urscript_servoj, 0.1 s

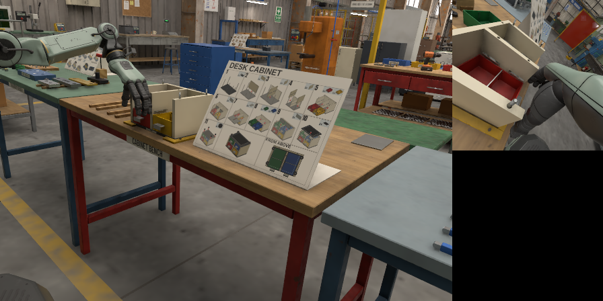R joints -37 18 85 -38 -100 85, 574 215 943, 3 1 -100, 58 -82 1, 115, tips 20 -13 147, 27 125 149, 5 126 150, -16 126 146. Torso joints 794. Base. Camera 608 -1018 1233, 23 91 -34, 97 -22 6
servoj([-0.6459, 0.3084, 1.4864, -0.6637, -1.7404, 1.4785])
rq_move(0)
set_thumb([0.020, -0.013, 0.147])
set_index([0.027, 0.125, 0.149])
set_middle([0.005, 0.126, 0.150])
set_ring([-0.016, 0.126, 0.146])
set_torso([0.794])
set_base([0.000, 0.000, 0.0000])

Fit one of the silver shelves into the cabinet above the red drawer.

servoj([-0.6458, 0.3056, 1.4905, -0.6638, -1.7413, 1.4774])
set_thumb([0.020, -0.014, 0.147])
set_index([0.027, 0.126, 0.149])
set_middle([0.006, 0.126, 0.150])
set_ring([-0.016, 0.126, 0.145])
